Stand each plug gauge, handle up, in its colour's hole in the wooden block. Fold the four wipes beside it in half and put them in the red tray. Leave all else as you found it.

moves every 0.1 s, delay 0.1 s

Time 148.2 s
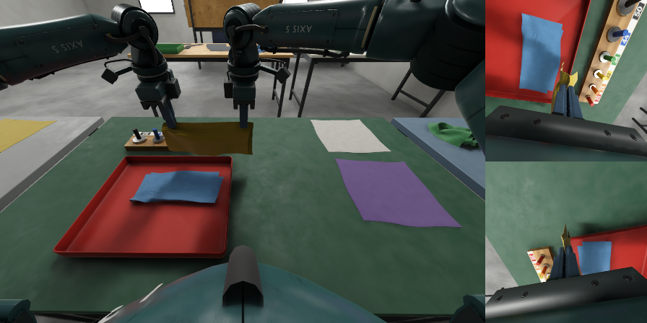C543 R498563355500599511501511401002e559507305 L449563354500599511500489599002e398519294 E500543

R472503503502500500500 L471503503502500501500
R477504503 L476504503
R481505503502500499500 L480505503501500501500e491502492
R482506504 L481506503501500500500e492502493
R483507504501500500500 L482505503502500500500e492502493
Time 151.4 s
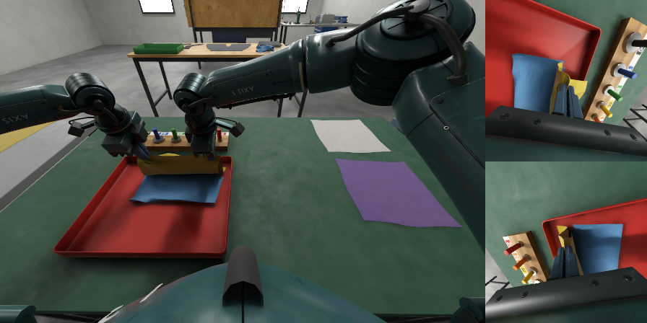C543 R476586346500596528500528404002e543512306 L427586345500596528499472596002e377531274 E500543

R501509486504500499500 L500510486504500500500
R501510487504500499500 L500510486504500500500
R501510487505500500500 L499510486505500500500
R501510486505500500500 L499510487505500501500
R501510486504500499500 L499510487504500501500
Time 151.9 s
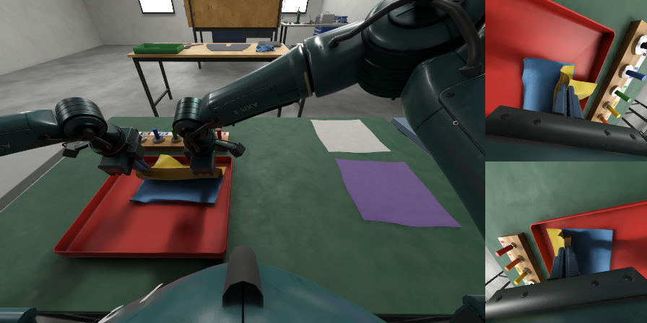C543 R476592338499593536501536407002e543509304 L427591338500593536500464593002e373534267 E500543

R502510487504500499500 L499510487504500500500
R501510487505501499500 L499511487505499500500
R501511487505501499500 L499511487505499501500
R501511487505500499500e494501499 L499510487505500501500
R502509488504500500500e497506502 L499509488504500500500
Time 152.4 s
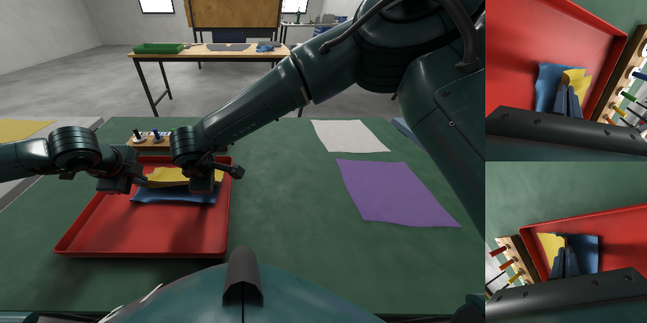C543 R476597331500590544501544410002e540507303 L427597331500590544499456590002e370538260 E500543

R502509489503500500500e498506502 L499509488502500500500
R501509489 L499509489502500500500
R501508489501500499500 L499508490
R501506492e496504501 L499506491
R501505494501501499500e499506503 L499504494
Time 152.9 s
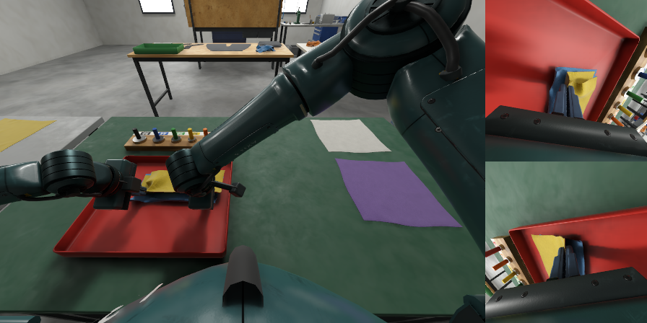C543 R476602326499588547501547412002e538509303 L428601325500588547500453588002e368540254 E500543

L499503497
hold
R501500500500500500500
hold
R501500500500500500520 L499500500501499501520
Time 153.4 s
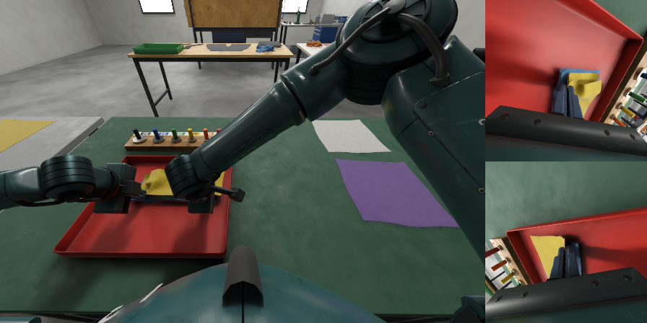C543 R476603324499588548500548412002e537511304 L428602324500588547499453588002e368540253 E500543

hold
L500500499500500500500
hold
R500500499
hold
R500500500
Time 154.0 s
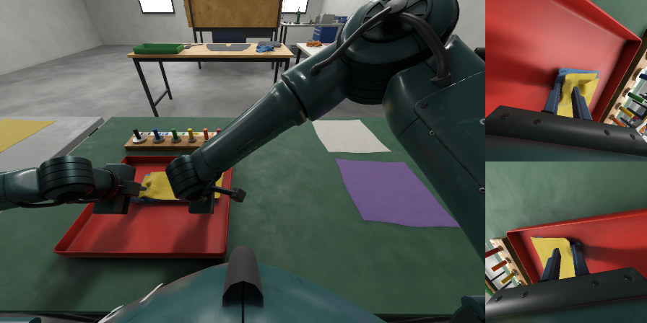C543 R476603324499588548500548412022e538511304 L427602324500588548499452588022e368540253 E500543

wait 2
R500499498 L500499498499500500500
R500498496499500500500 L500498496498500500500
R500497493497500500500 L500497494498500500500
R500495492497500500503 L500496492497500500503
R500493492496500499503 L500493492496500500500
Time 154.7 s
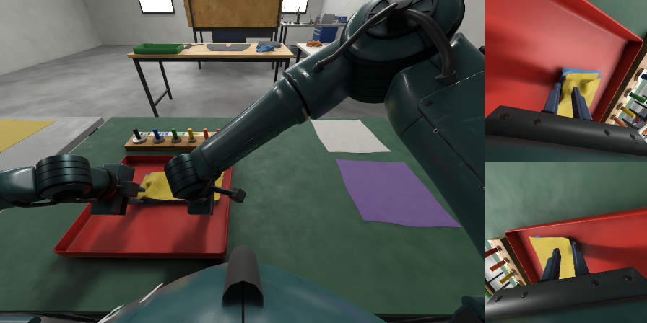C543 R476602322499589545500545411023e538510304 L427601321500589545499455589022e368540252 E500543

R500491492495500500500 L500490493496500500500
R500488494495500500500 L501488493495500500500
R500486495494500500500 L501486494493500500500
R501483497492500500500 L501483498492500500500
R503480500491500500500 L503481501491500500500e504489513
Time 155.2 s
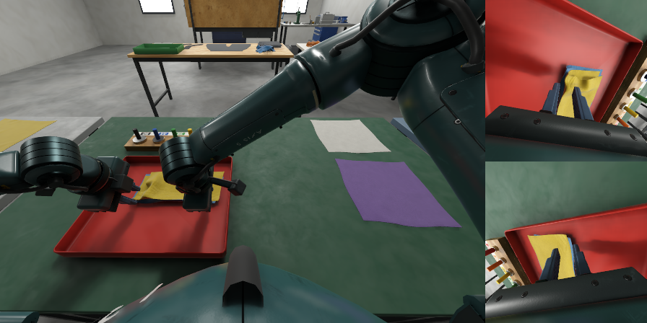C543 R477594319500594534501534406025e544508304 L428594318500594534499466594025e368538253 E500543

R505476504490500500500 L505477505490500500500e507485520
R507473507489500500500 L506473507489500500500
R507472508488500500500 L507472508488500500500
R507473508488500500500 L508473508488500500500
R506478506490500500500 L507478507491500500500
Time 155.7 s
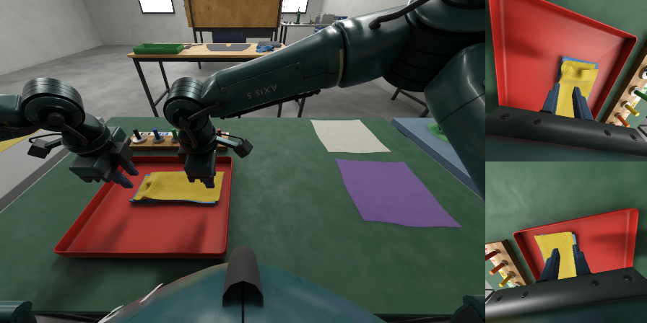C543 R480581322500599516501516401025e551507305 L431581321500599516499484599025e371531263 E500543

R504485504493500500500 L504484504494500500500
R502492502 L502492502496500500500
hold
hold
hold
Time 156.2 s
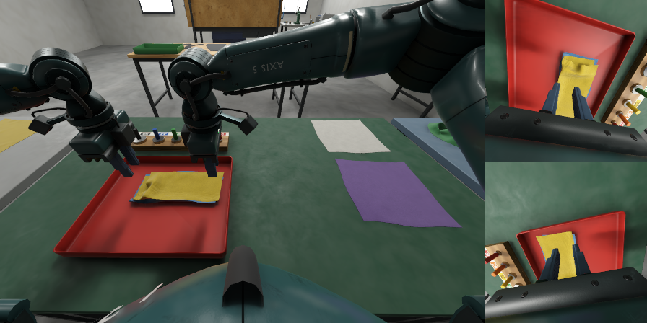C543 R481575323500600507501507400025e555508305 L432575322500600507499493600025e375528270 E500543

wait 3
B500496500
B499492500
B498487500
B498483500
R500500500 B498479500
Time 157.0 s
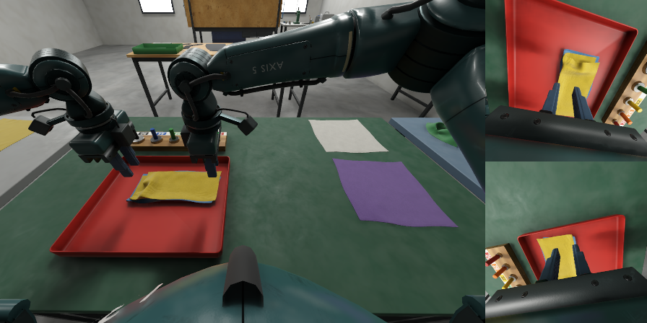C543 R481575323500600508501508400025e556508305 L432575322500600507499493600025e376528270 E500543

L500500500 B498476500
B497473501
B497470501
B497468500
B496466500
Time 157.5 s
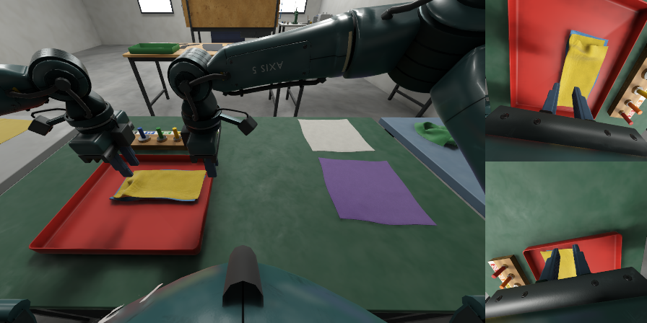C543 R481575323500600508501508400025e556508305 L432575322500600507499493600025e377528269 E500543

B496465500
B496464501
B496463501
B496463500
B496464500
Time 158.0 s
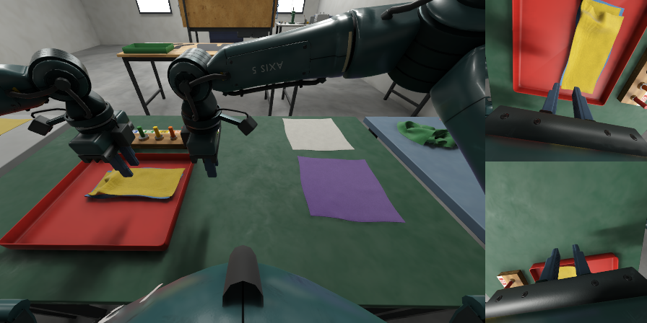C543 R481575323500600508501508400025e554508305 L432575322500600507499493600025e375528269 E500543

B497465500
B497467501
B497469501
B497471500
B497474500
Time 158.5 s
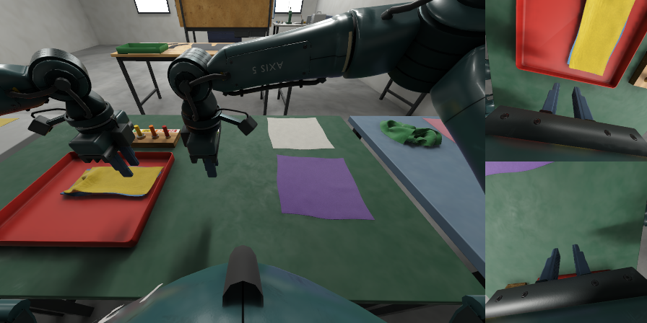C543 R481575323500600508501508400025e554508305 L432575322500600507499493600025e375528269 E500543

B497478500
B498481500
B498485500
B499489500
B499493500
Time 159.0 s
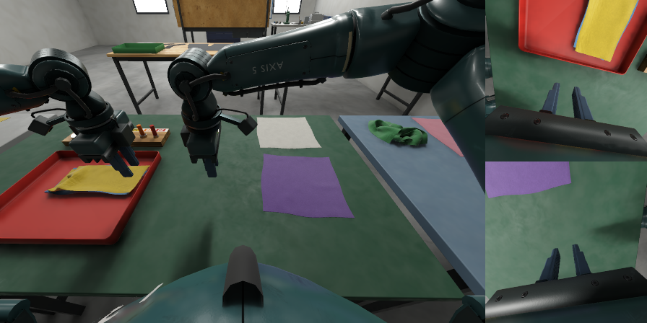C543 R481575323500600508501508400025e554508305 L432575322500600507499493600025e375528269 E500543

hold
hold
hold
hold
hold
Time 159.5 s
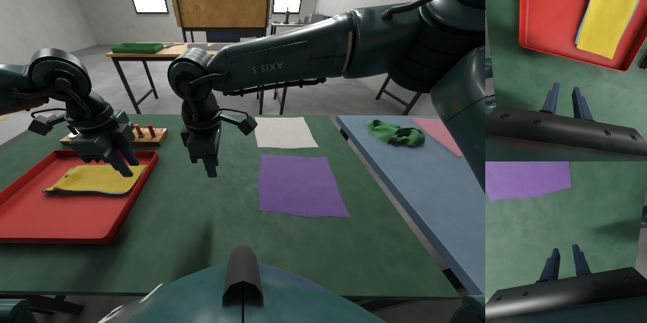C543 R481575323500600508501508400025e554508305 L432575322500600507499493600025e375528269 E500543

R509501502 L509501502
R519503504499500500504 L519503505499501500504
R530505506499501500500 L530504508
R537506507499501500507 L537505509499501500507
R540506508499501500500 L540506510
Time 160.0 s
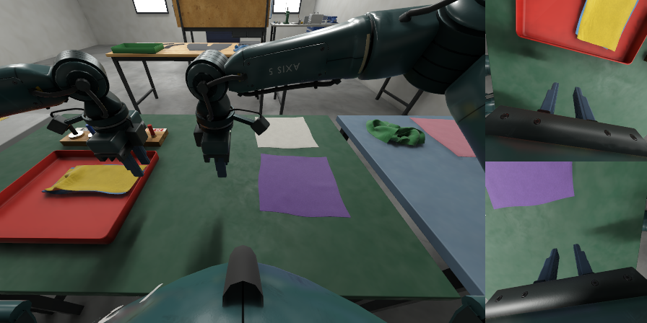C543 R489577325500600507500507400029e562508305 L440576324500600506500494600029e379526276 E500543

R540506509499501500504 L540507510499501500504
R539506508498502500500 L540506510
R540506508498501500503 L540506510499501500503e532495527
R540506509499501500500e531503490 L540506511e533495525
R540506509499501500504 L540506511500501500504
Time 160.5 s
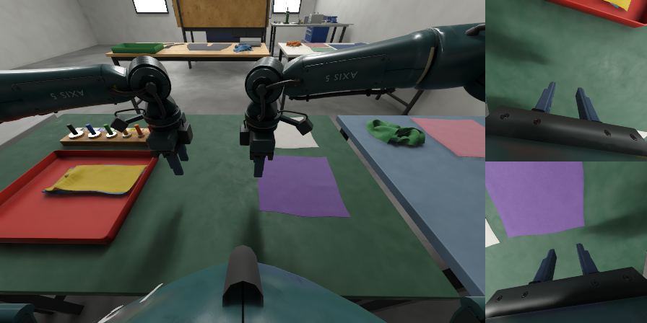C543 R514580330499600504498504400040e585511302 L465580331500600504502496600040e399524296 E500543

R539505508499501500500 L540506510499502499500
R540506508499501499503 L540506510499502499503
R540506508499501499500 L540506510
R539506508499501500504 L540506510499501500504
R539506509499501500500 L540506510
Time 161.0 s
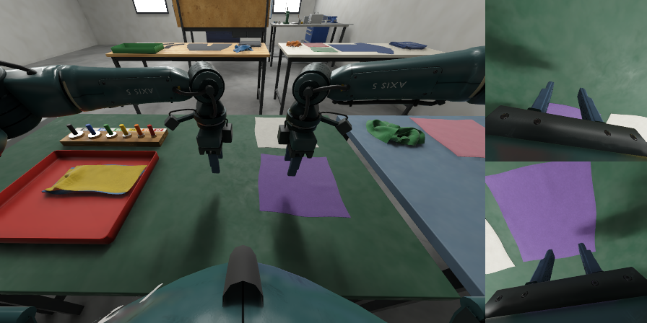C543 R534583335500600503496503400047e598515296 L485583336500600502504498600047e415525305 E500543

R540506509499501500503e521506485 L540506510500501500503
R539506508499501500500e518505486 L539507510500501500500
R536507508499501500500 L537507510499501500500
R530510507499501500500 L531509508
R524512505 L524512506
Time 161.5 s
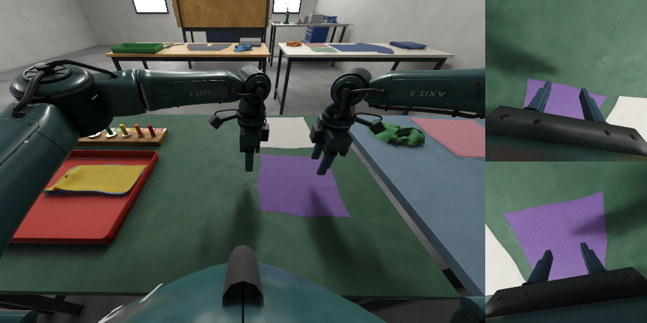C543 R555587339500600501494500400054e610519288 L507587342500600500506500600054e438528311 E500543

R518513504 L518514504
R515514503 L515515503
R513515503 L514515503
R512515503 L513514503
R511512502 L510512502
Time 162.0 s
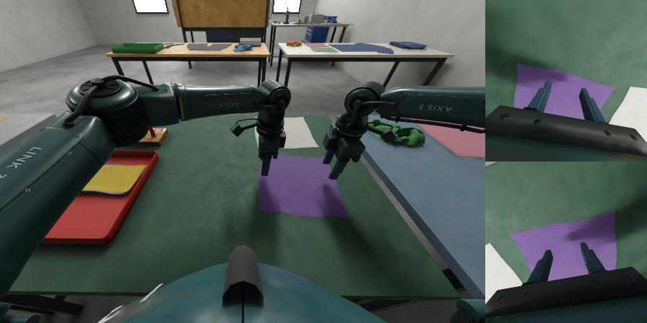C543 R566594342500600500494500400054e614524286 L518594344500600500506500600054e450533311 E500543

R508508501 L507509501
R504504501 L504504501
L501501501500501500500
L500500500
hold
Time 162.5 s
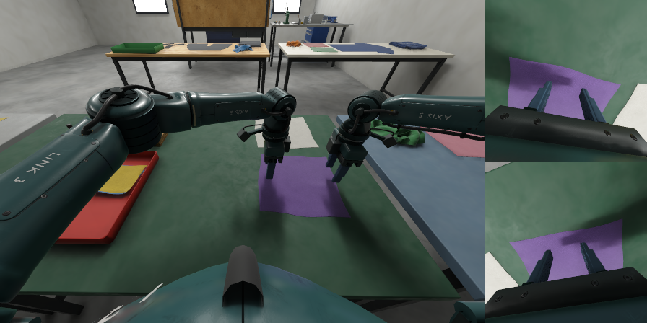C543 R570598342500600500494500400054e615526285 L521598345500600500507500600054e454535311 E500543

L500501500
R499501500 L500504500
R499503500 L500509501
R500505499 L500514501
R500506499 L499516501
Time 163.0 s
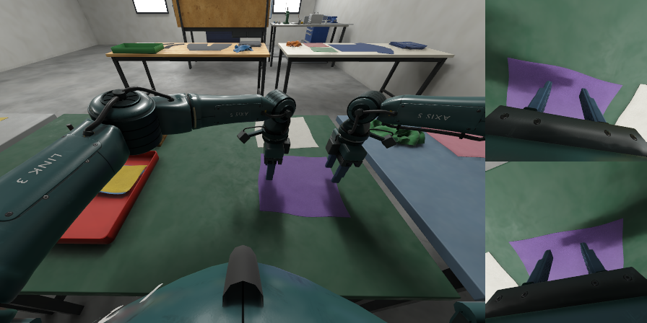C543 R569599342500600500494500400054e615526285 L521600345500600500507500600054e454536311 E500543

R500506500 L499514500
R500506500 L500511500
R500506500 L500507501
R500506500 L500504500
R500505500 L500503500
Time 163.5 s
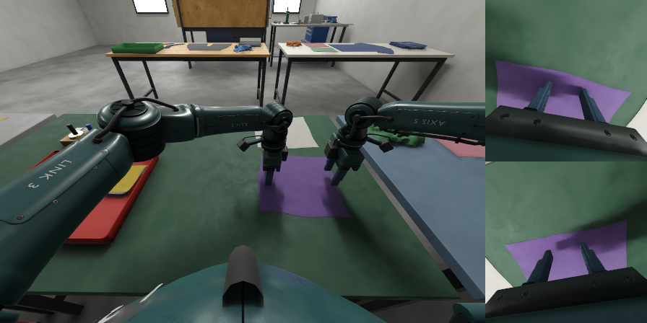C543 R569603342500600500494500400054e615528286 L521607345500600500507500600054e455540311 E500543

R500504499 L500503500
hold
hold
hold
L500502500500500500493
hold
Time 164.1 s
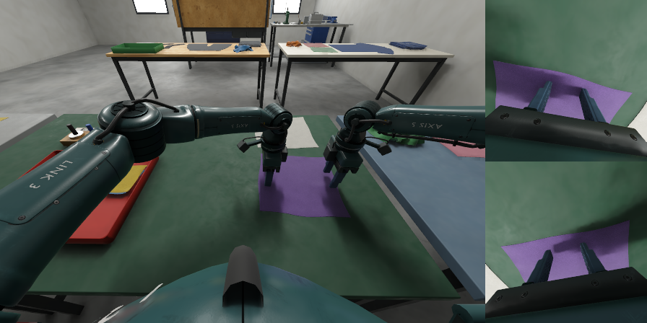C543 R569604342500600500494500400054e615528286 L521608345500600500507500600054e455540311 E500543

hold
hold
L500502500500500500493
hold
hold
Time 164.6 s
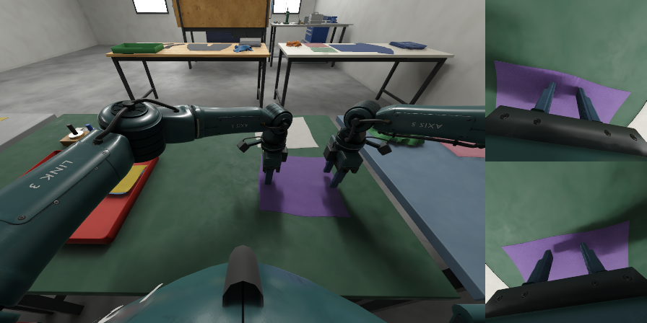C543 R569604342500600500494500400054e615528286 L521608345500600500507500600041e455540311 E500543

hold
L500502500500500500493
hold
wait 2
L500502500500500500493
hold
